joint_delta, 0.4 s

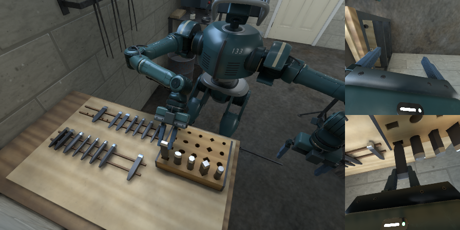R joints 91 19 -84 94 -129 77 -113, 586 2 156, 69 13 -71, -19 98 0, 27. L joints 74 83 -62 110 92 -102 27, 379 420 114, 0 0 -100, 0 100 0, 110. Torso joints 289. Base. Camera 852 190 664, -58 -35 -74, -53 85 1

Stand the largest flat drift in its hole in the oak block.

R474502477505469479513473 L500501500500500500500500 B500500500
